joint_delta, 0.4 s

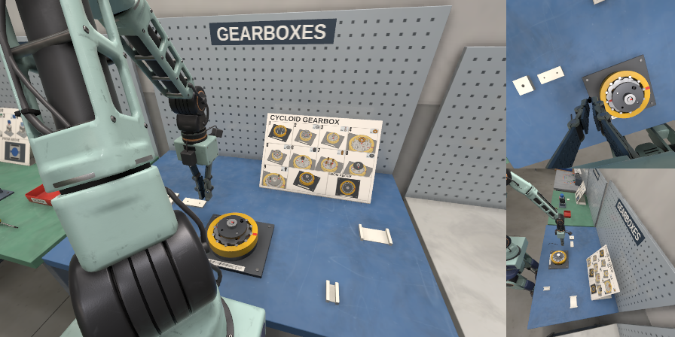R joints -51 25 -33 121 22 39 7, 405 158 150, 1 1 -100, -7 -100 -1, 9. Torso joints 441. Base. Camera -72 -148 584, 80 25 -54, 28 -96 -3

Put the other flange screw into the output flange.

R536413498636449434378491 B500500500
